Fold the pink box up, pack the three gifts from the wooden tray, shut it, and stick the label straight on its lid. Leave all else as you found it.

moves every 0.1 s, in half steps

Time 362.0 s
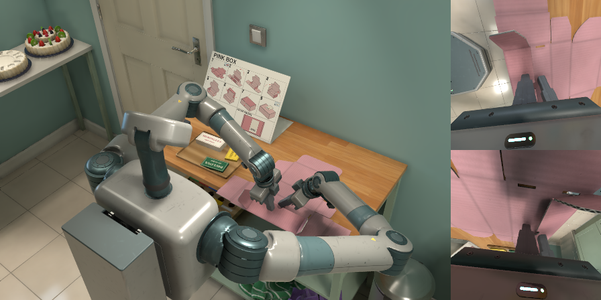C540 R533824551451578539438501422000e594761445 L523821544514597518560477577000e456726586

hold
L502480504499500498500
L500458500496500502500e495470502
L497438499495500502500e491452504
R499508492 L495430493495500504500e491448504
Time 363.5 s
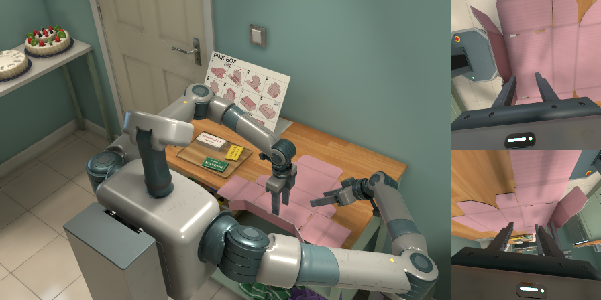C540 R567803536439565546427477435082e599754421 L532818538500600500561500579053e462725582

R608510461498518529500e496514471 L502564486
R585550469497518528506 L500552491501500497500
R537582495497516523500 L498532496511500491500
R495588518498512516500 L497516499522500481500
R474568525 L497504499533500475500
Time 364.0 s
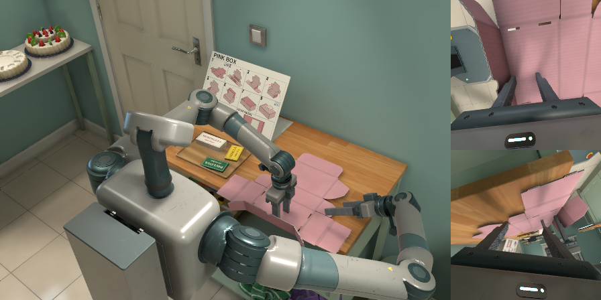C540 R578814533434555551426464443095e598760418 L533825537505600506561492579053e465730580

R474540520 L496500500535500471500
R466516526 L496500500537500470500
R450504540 L497500499534502474500
R431502552e494510542 L497500499526502480500
R422500561e493512549
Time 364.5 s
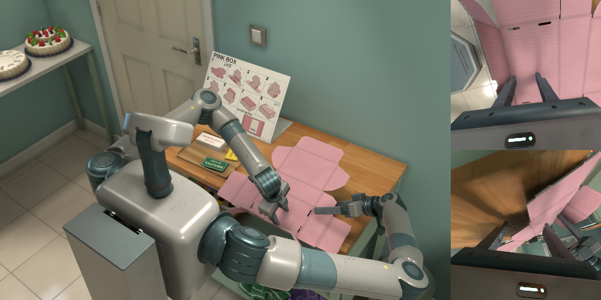C540 R570817540434555552426464444095e596764423 L532825537522593528557464574053e468728578

R420498561e494508551
R421498559e492510552 L498502501500500500500
R442498543 L498506501489500509500
R465498524 L499508503478500519500
L499510503469500524500e485504511
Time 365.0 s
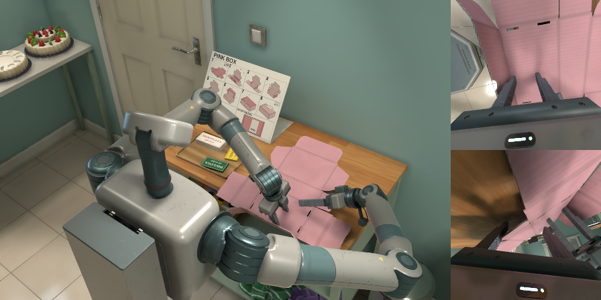C540 R559817549434555552425464444095e595765430 L532825536518596523559471575053e468728578

R490496502500500500475 L499510503465500529500e485508511
R495486498 L499512503462500528500e490518507
R495474493500498500466 L501512502464500527500
R495470489505494498500 L501514502473500518503
R494472487510490493486 L500514500483500512503
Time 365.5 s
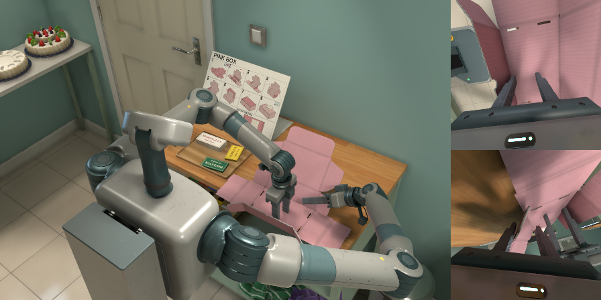C540 R559815548434555552426464443041e595764430 L532825537502600502562497579053e465729580

R496480486519486487500
R495490485522480481487
R498496486528478479500
R495498485529476476488
R496500486529474476500
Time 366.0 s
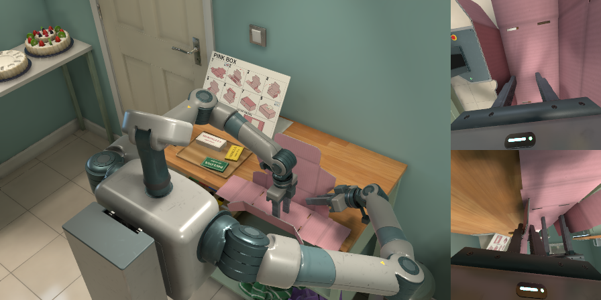C540 R558814546434554552431483430017e595765427 L532825537500600501562499579053e465729580

R494500485527476477491
R496500491521480482500
R497500493514486487491
R499498498508492492500
R498498501
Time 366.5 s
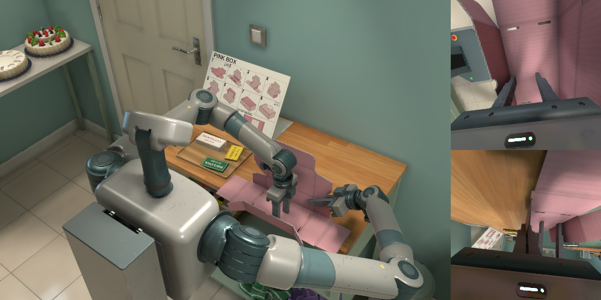C540 R558814545434554552437499422003e594767425 L532825536500600501562499579053e465729580

R498498501501498497500
hold
L499512503
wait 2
R500502500 L483484510489496490474
R500506500 L465458520479492481463
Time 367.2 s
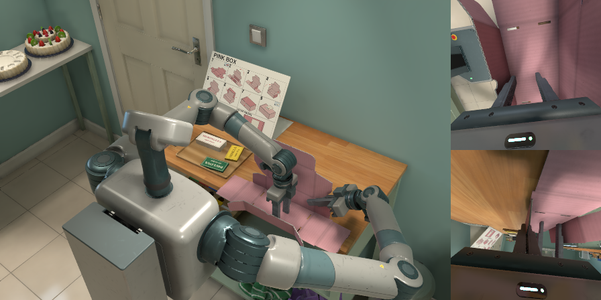C540 R558815545434554552438500422002e594767426 L532825536501600500562499579053e464730580

R501508502493500503500 L442446537470488472500
R500506504486500508500 L425446548466486467490
R501504506481500513500e500496539 L415462559465486465500e300522582
R502504505479500516500 L412476567465486465497
R503504507479500516500 L410484574465486465500
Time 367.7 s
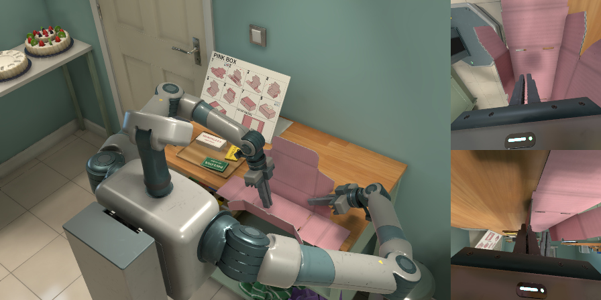C540 R559815546430554547439489422002e594767430 L519817546522596481555504583007e431731596

R505504507480500515500 L409488577465486465493
R502504505485500511500 L409490582465486465500
R501504502 L415492590468486466500
L434494603470486472500
L458496619475486478500e395532485
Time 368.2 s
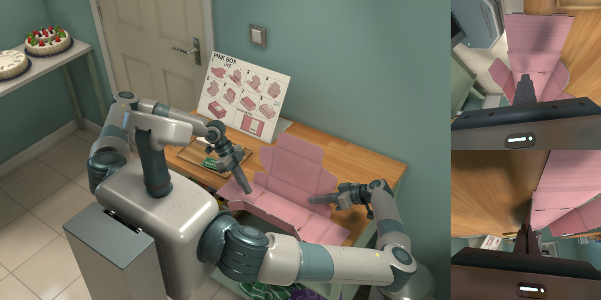C540 R560815547426553542440477423002e594766436 L503816562545582463549512586000e391741599

L488498632481486487500e457524491
L516500635487488495500
L543504627489488500500
L565508607490488502500
L574510559492490501500
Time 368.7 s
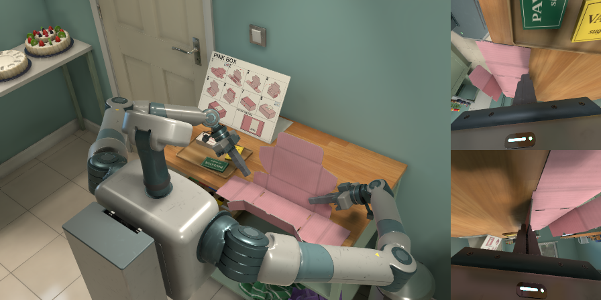C540 R560815547426553542440477423002e594767436 L506816587551575459542520588000e390745598

L571510508494490501500e573514503
L542504466496494502500
L508496444498494501500
L480488435502494499500
L470484426507492497500
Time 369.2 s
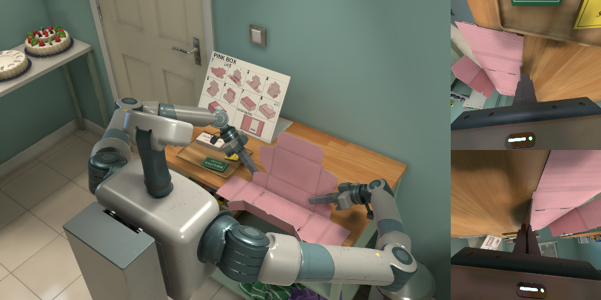C540 R560815547426553542440477423002e594766436 L513817584553574459538523590000e395746598

L480482419511488495500
L495484415516488497500
L518486416521486497500
L538490422524486500500e552462510
L556494434529484500500e584476507
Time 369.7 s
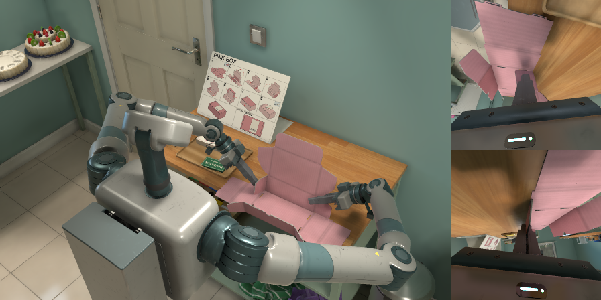C540 R559815547426553541441477423002e594766436 L513815569557577473530511595000e393740599

L571498449532482499500
L582502473530482498500
L583504494524484496500
L563504503516490497500
L529504502508496499500
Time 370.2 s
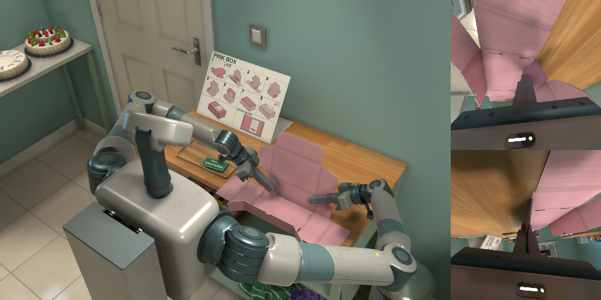C540 R560815547426553542440477423002e594767436 L527816563559580492520494598000e410741599

L470500491501512497500
L416500482496528495510
L375500483491540495506
L360500490489546494505
L366500509489544494500
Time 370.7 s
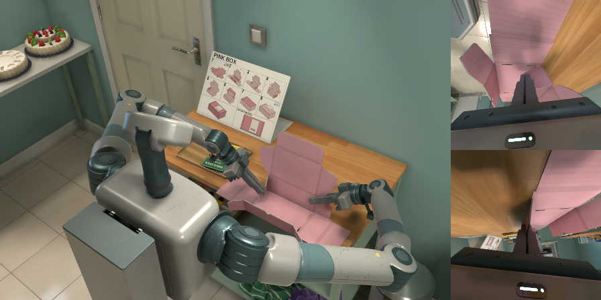C540 R560815547426553542440477423002e594767436 L513816561558579481536496593009e397738600

L379498527489542494500
L385498531489538494513e386510480
L384498519490536493500
L382500484491530495515
L389502442
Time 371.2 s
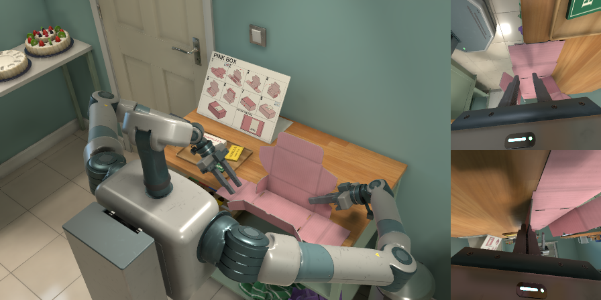C540 R560815547426553542440477423002e594767436 L490817565554575462558500582038e374737596

L400504406497512499515e421504474
L408506385e432500475
L423506381500502500508e450498481
L452506386
L490508402
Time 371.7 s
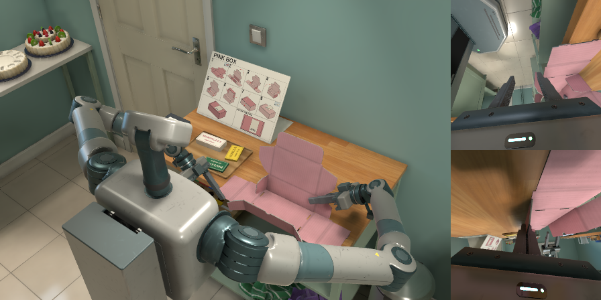C540 R560815547426553542440477423002e594766436 L473818546553574459561500579061e360738592

L530512425
L555512452
L561508480
L551502511
L536496541
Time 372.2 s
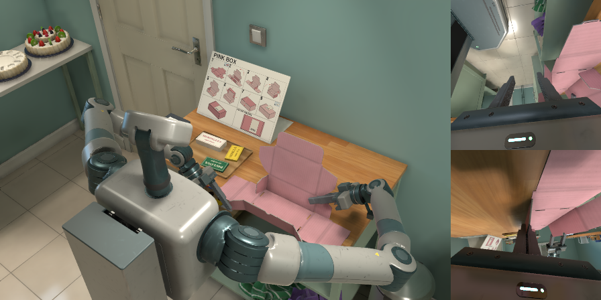C540 R560815547426553542440477423002e594766436 L481820537553574459562500579061e371742595

L531492565
L537488573
L551486567
L566486550501500502500e565486517
L578486529505500507500
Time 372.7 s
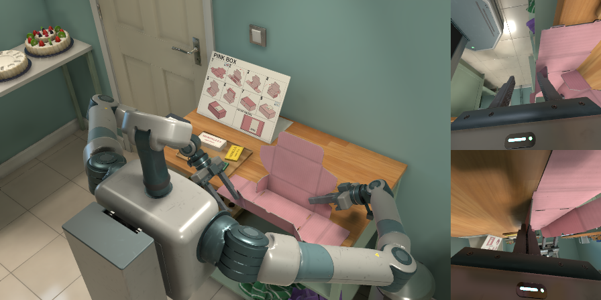C540 R560815547426553543439477424002e594767435 L489818549552574458562501579061e376740597

L584486502510500513500
L585488480516500517481
L581490460520500520500
L569496448520498520469
L554502439514498518500
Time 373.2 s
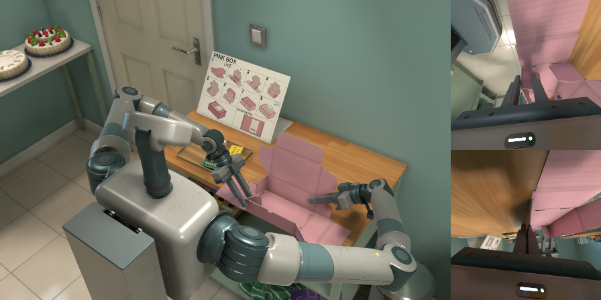C540 R560815547426553541441477423003e594767436 L504817547544583465562501578016e400735600

L539506444509498511500
L522506460
L506502478503500501500
L499500492
L497498497500500500497
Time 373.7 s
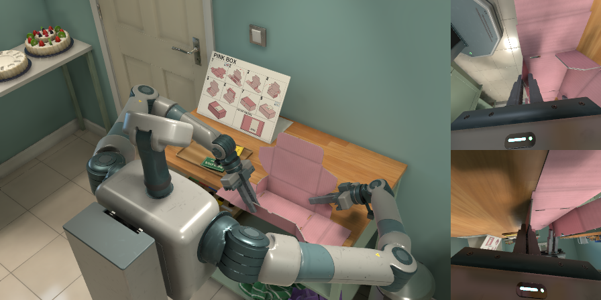C540 R560815547426553541440477423002e594767436 L510817540540586469561500579014e412735600

L499500498500500500508
L498498496
hold
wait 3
L482462519500502500510
L466428537498500501507e449442507
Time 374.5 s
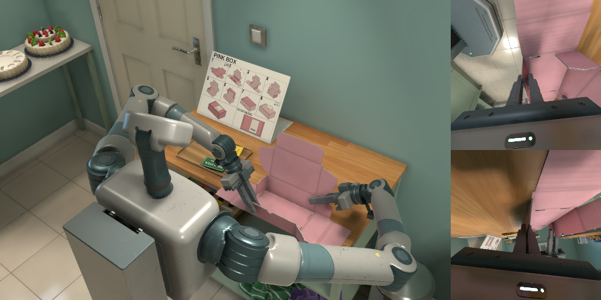C540 R560815547426553541441477423002e594767436 L509817540540587469561500579023e411734600

Re499500503 L451408557495492502500
L443416558490484507500
L443444554483474510497
L450476546477466512500
L455500537473460514500
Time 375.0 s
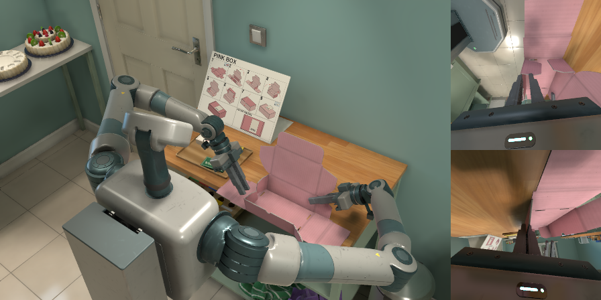C540 R560815547426553542440477423002e594766436 L500803550540586468552508585017e396724601

L458512534474458516500
L459516531474458516500
L459516531474458516496
L461516530474458516500
L461516530474456516500
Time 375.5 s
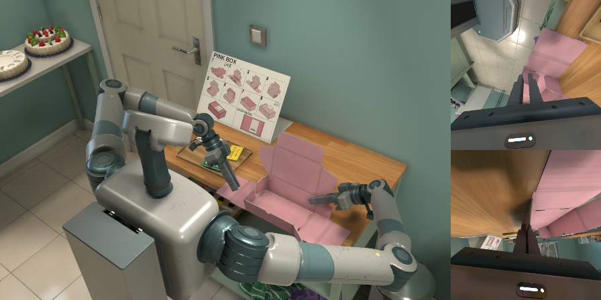C540 R560816547426553542440477423002e594766436 L492806557541584464525528593013e384727599

L461518530474456516500
L460516529474458516496
L461516530473458514500
L461516530473458514500
L461518530473456514500
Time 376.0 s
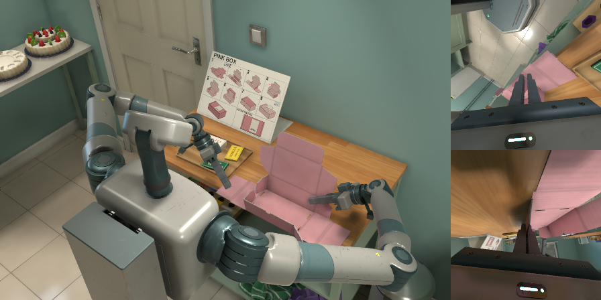C540 R560816547426553542440477423002e594766436 L485810563543581461495545589009e374730597

L461516530474458516500
L460516529474458516500e459504487
L461516530474458516503e464504487
L461518530474458516503e464502487
L461520530474458516488
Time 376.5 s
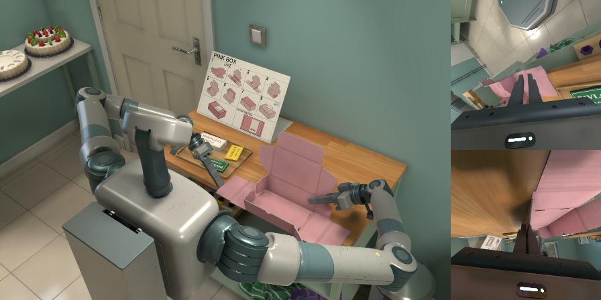C540 R560816547426553542440477423002e594766436 L477813569547579460466558574012e366731594

L459524531474458516500
L457530532476458515500
L454552534477462512500
L456576530483468510500
L486596508488478507500
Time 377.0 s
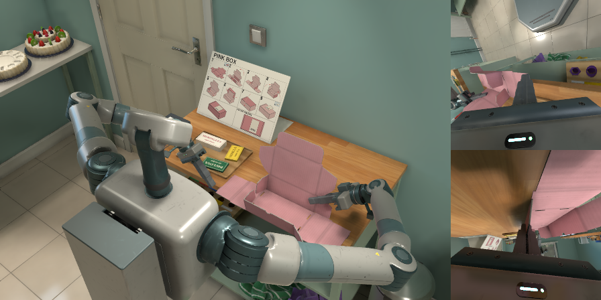C540 R560816547426553542440477423002e594766436 L469821575550577460443564552000e358734591

L520594485e543538514
R498502496507500495500 L539546470
R497502493511500491500 L541484469500498500510
R496502491518500486500 L537420479
R491502491520500485500 L537382484502500499530
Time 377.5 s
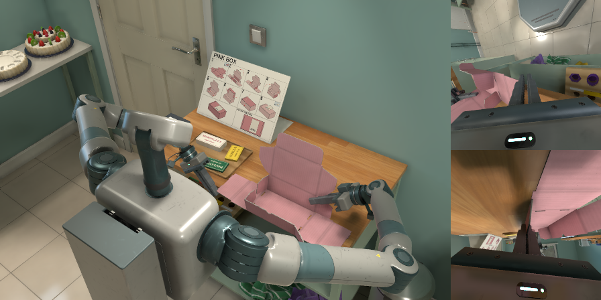C540 R560815546428554544439482423003e594766433 L473828573551577460439564547008e363737593

R486502493520500485500 L543374488503502503500e521442513
R484502494518500486500 L550384489505502507525e541434519
L551402491515498515500e562424523
R494502496508498494500 L553418492525496522505
R496502495 L552432490535494526500
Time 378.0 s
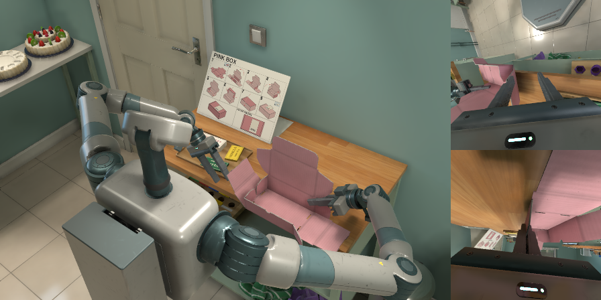C540 R559815546433554551437495422002e595767427 L482807571546582465436558550064e370724596

L551442491539494529504
L548450490542492530500
L546454491542492530500
L547458488543494529500e656408497
L547464483543496529500e663410487
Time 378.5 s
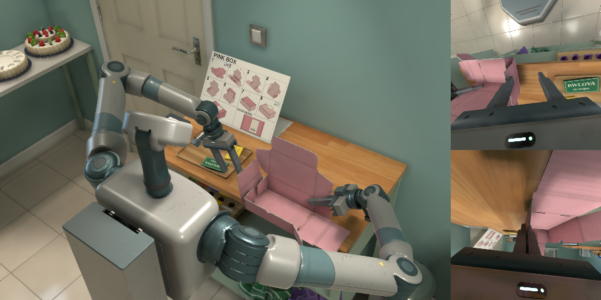C540 R559815546433554551438496422002e595767427 L491798569529595491425529559068e394707599

L550468480543496527500e669416476
L552474475541496523500
L558486463537498514500
L565502454532498503500
L565524449526500495500
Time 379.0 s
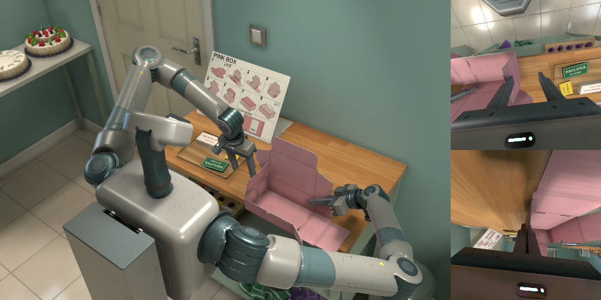C540 R559815546433554550438496422002e595767428 L502794564515597517421502562068e425694593

L561544449521500488500
L551560456515500489500e597540477
L539570463509500492500
L525576472
L512576482501500497487
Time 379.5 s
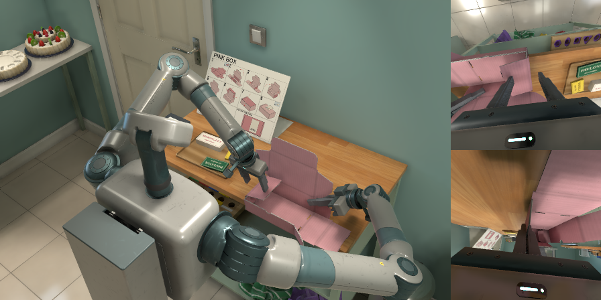C540 R559815545433555550438496421002e595767428 L512804556520594527421500561068e444700589

L500574489
L488570497500500500475
L483564501e505550507
L482558504499502498485e497544508
L479546507
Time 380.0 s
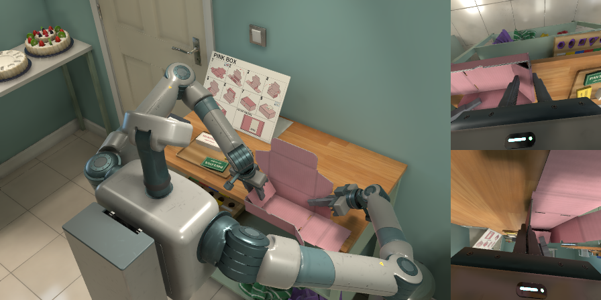C540 R559815545433555550438496421002e595767428 L512815555522593528421500561034e447709590

L479536507496500502490
L478530510497500503490
L477522512498500505490
L479512512500500504490
L480504509501500506490
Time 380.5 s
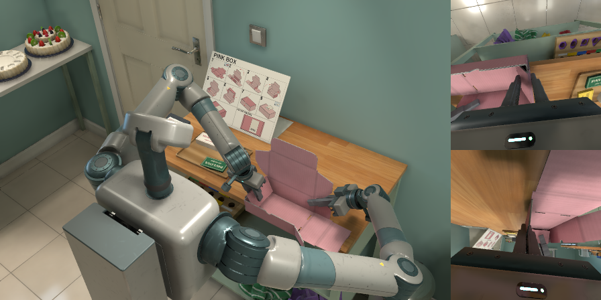C540 R559815545433555550438496421002e595767428 L511817556524593527421502562028e444711591

L482502508501500506490
L485502506501500506490
hold
L488502503
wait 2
L488498503
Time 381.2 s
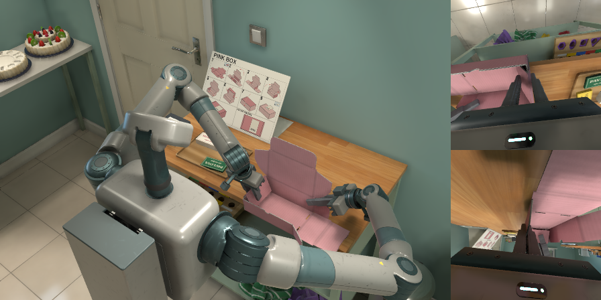C540 R558815546432554550439495421002e595767428 L510817556523594526421502562027e443711591

L488494503
L488490503
L488488503
hold
L490492502
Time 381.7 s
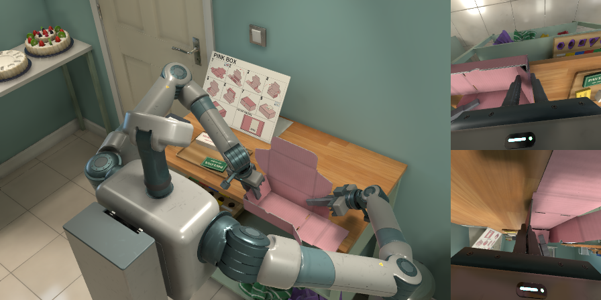C540 R558815546432553550439495421002e594768428 L509816556522594527421501562026e443709591

hold
hold
hold
L490496502
hold
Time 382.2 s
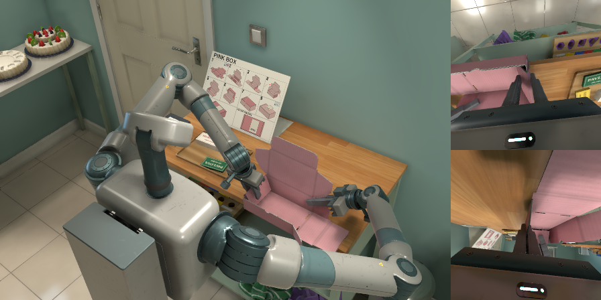C540 R558815546432553550439495421002e594768428 L509815557522594527421501562026e443709591

L490494502
hold
hold
hold
L492496501501500502490
